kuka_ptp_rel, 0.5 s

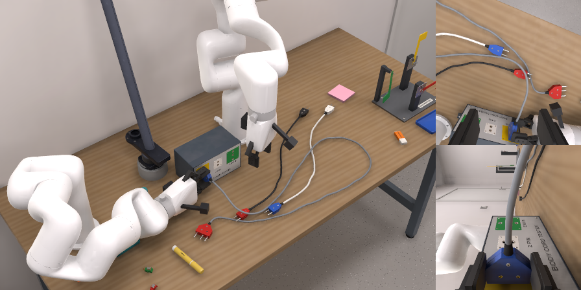R joints 141 -68 -123 155 107 40 -121, 200 47 876, -5 100 0, 0 0 -100, 46. L joints 27 -21 6 134 2 67 46, 367 126 1052, 1 0 -100, 26 -97 1, 62. Camera 1166 -759 2190, -54 49 -68, 68 73 -1

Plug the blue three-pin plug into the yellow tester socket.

R: PTP_REL {A1 -1.15, A2 0.39, A3 0.11, A4 -1.20, A5 -1.23, A6 0.11, A7 1.57}
R: GRIP(33.0)
